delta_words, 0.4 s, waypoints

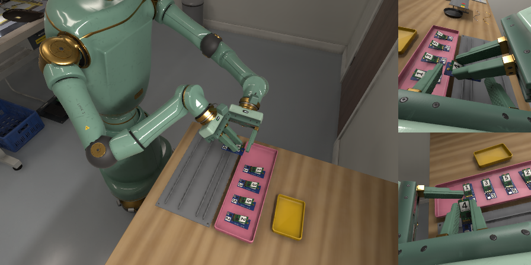R 117 640 524, 69 64 -33, -42 -1 -91, 21. L 116 653 539, -37 46 -81, -91 0 42, 81. Camera 732, 0 74 67, 100 0 0

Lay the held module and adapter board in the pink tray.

R right 1 up 1 cw 1 close 11 L right 2 away 4 ccw 1
